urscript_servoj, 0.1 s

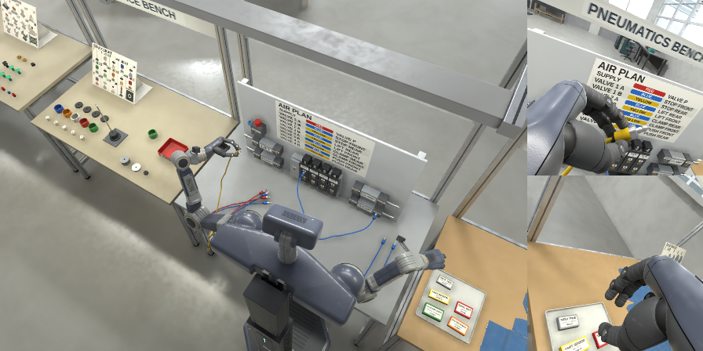R joints 31 30 9 124 -3 -100 -2, 414 -458 1151, 22 -17 -96, 73 -62 28, 27, tips 15 26 125, 24 68 126, 6 68 125, -10 40 66, -22 39 60. L joints 92 70 -17 89 114 -98 38, 328 428 1410, 35 -83 -44, -94 -30 -19, 8, tips 14 -36 124, 25 -59 126, 5 -58 125, -10 -43 56, -22 -42 50. Torso joints 691. Base. Camera -402 -265 2748, 43 33 -84, 54 -84 -6
servoj([0.5391, 0.5267, 0.1554, 2.1582, -0.0567, -1.7485, -0.0421]) # right
rq_move(184) # right
set_thumb([0.015, 0.026, 0.125]) # right
set_index([0.024, 0.068, 0.126]) # right
set_middle([0.006, 0.068, 0.125]) # right
set_ring([-0.010, 0.040, 0.066]) # right
set_little([-0.022, 0.039, 0.060]) # right
servoj([1.6131, 1.2249, -0.2975, 1.5590, 1.9913, -1.7137, 0.6648]) # left
rq_move(234) # left
set_thumb([0.014, -0.036, 0.124]) # left
set_index([0.025, -0.059, 0.126]) # left
set_middle([0.005, -0.058, 0.125]) # left
set_ring([-0.010, -0.043, 0.056]) # left
set_little([-0.022, -0.042, 0.050]) # left
set_torso([0.691])
set_base([0.000, 0.000, 0.0000])

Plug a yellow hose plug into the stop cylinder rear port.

servoj([0.5395, 0.5292, 0.1553, 2.1577, -0.0567, -1.7507, -0.0425]) # right
set_middle([0.006, 0.068, 0.126]) # right
set_ring([-0.010, 0.040, 0.065]) # right
set_little([-0.021, 0.040, 0.059]) # right
servoj([1.6102, 1.3365, -0.2626, 1.5292, 2.0277, -1.6707, 0.8103]) # left
rq_move(255) # left
set_thumb([0.018, -0.060, 0.114]) # left
set_index([0.022, -0.045, 0.120]) # left
set_middle([0.005, -0.047, 0.119]) # left
set_little([-0.021, -0.042, 0.050]) # left
